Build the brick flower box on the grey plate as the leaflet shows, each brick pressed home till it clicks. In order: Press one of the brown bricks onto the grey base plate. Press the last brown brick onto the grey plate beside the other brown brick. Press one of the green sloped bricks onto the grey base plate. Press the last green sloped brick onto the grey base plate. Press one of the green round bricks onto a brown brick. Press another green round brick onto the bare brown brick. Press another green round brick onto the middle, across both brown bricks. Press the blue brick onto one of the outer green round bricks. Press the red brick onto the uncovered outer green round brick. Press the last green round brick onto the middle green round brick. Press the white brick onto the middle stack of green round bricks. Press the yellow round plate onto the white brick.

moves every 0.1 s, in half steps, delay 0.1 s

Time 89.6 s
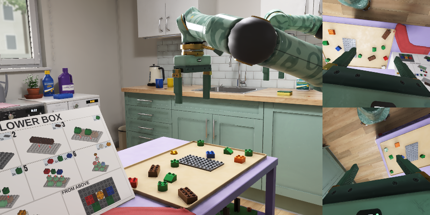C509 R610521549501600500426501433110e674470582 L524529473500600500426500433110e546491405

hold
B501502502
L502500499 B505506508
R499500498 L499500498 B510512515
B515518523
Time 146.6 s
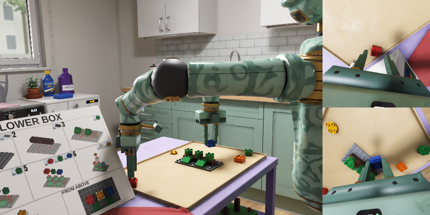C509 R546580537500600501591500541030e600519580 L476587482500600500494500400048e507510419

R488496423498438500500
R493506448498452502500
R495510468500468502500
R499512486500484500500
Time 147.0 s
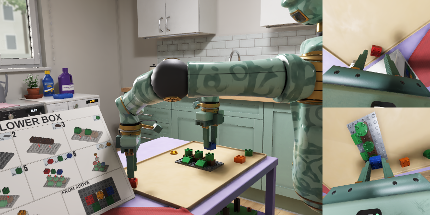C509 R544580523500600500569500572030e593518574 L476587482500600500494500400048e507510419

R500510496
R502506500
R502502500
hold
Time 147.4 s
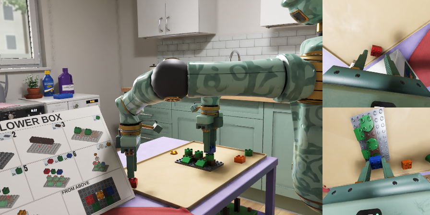C509 R543582522500600500565500576030e593519573 L476587482500600500494500400048e507510419

hold
R500502500502500502500
R500506500
R500508498502500500500
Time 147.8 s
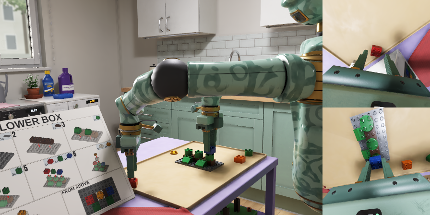C509 R543583522499600501565500576030e593519573 L476587482500600500494500400048e507510419

R502508498
R502512500
R502518500
R502522500
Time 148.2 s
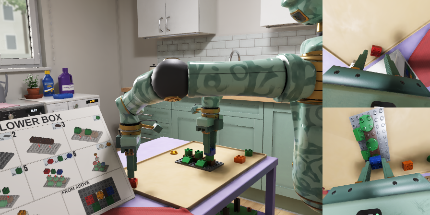C509 R543584522500600502566499575031e592520573 L476587482500600500494500400048e507510419

R502524500
R502526500
hold
hold
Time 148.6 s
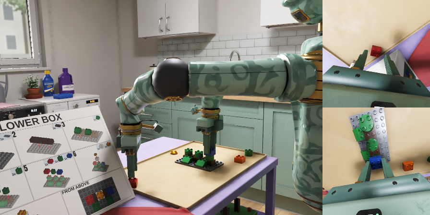C509 R543584522499600502565499576030e592520573 L476587482500600500494500400048e507510419

R502514500 L496514500
R502506500 L496528500
R502502498 L498532500
R502498498 L500522500
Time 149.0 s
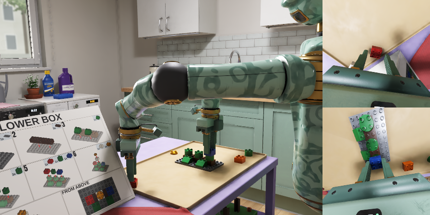C509 R543584522500600502566499576030e592520573 L476592482500600500495500400048e507512420

L500512500
R502498500500500500517 L502508500500500500460
L502504500500500500460
L502500500500500500460
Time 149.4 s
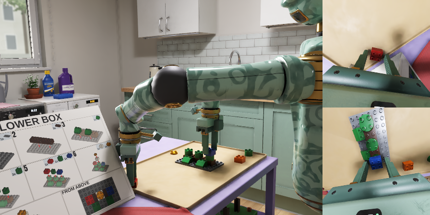C509 R543584522500600502566499575047e592519573 L476594482500600500495500400031e507514421

L500498500500500500490
R500496498 L502498502500502500490
R500480500500502500500 L511492513500502500490
R504460502500506500500 L525482528500504500500
R523444514500516500500 L541472546500512500500
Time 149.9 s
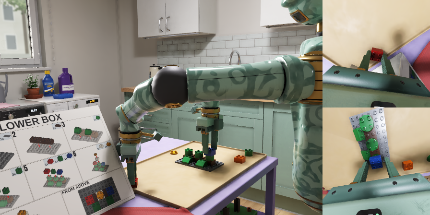C509 R543582522500600502566499575047e593517573 L477593484500600500494500400030e507513422

R545442528500526500500 L554470563500520500500
R573470547498534500500 L570470579500524500500
R595506561498536500500 L581472590500528500500
R607530568498538498500 L586474594500530500500
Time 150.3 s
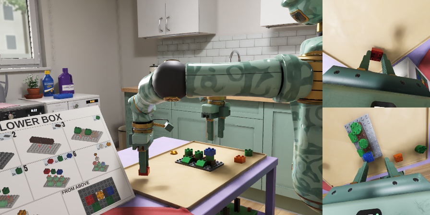C509 R554573529499600501580500561047e604515584 L489587497500600500479500402030e507510432

R609538570500538498500 L588474594500532500500
R603540566500538498500 L588476592502532500500e522484582
R596538561500538500500 L586476592502532500500
R581534550500536500500 L581478588500530500500
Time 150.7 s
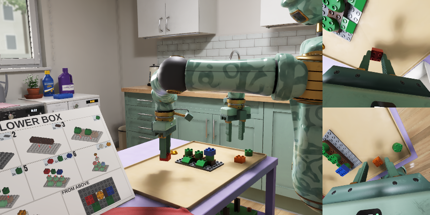C509 R576581542499600500593500537047e628520596 L508582517500600500457500410030e512507449

R564530538500532498500 L577480583500530500500
R541526524500524498500 L565484570500528500500
R523520514500514498500 L554490555500524500500
R511512505500506500500 L536500537502516500500
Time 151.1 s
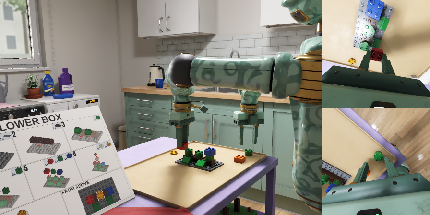C509 R587587549500600500598500517047e640523598 L523578533500600499440499420030e519507463

L522506522502510500500
L509510509
L502510502
L500506498500500500500
